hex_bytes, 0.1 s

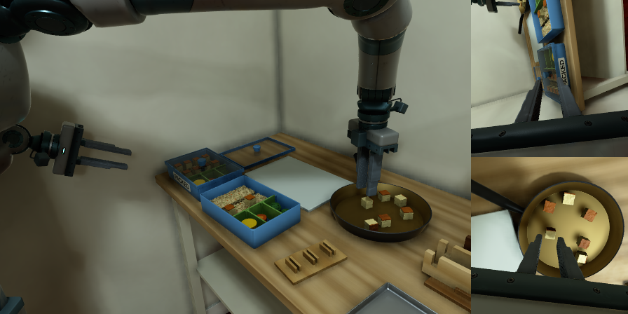R 293 449 749, -2 100 0, 27 0 -96, 31. L -338 355 840, 82 45 37, -39 89 -22, 30. Base. Camera 512, -4 41 91, 100 9 0

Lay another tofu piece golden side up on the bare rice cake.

800800800800800800C29800800800800800800C40800800800
